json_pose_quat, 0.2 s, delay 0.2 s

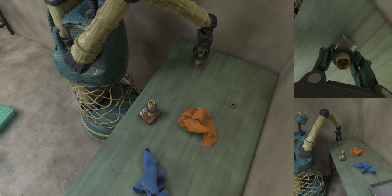R 616 201 81, 0 1 -100, 92 39 0, 54. Base. Camera 809 -811 1003, -29 51 -81, 88 48 -1
{"arm": {"position": [0.616, 0.201, 0.081], "rotation": [0.002, -0.551, -0.834, -0.003], "gripper": 0.054}, "base": [0.000, 0.000, 0.000]}

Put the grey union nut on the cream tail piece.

{"arm": {"position": [0.617, 0.201, 0.080], "rotation": [-0.002, -0.548, -0.837, -0.001], "gripper": 0.070}}
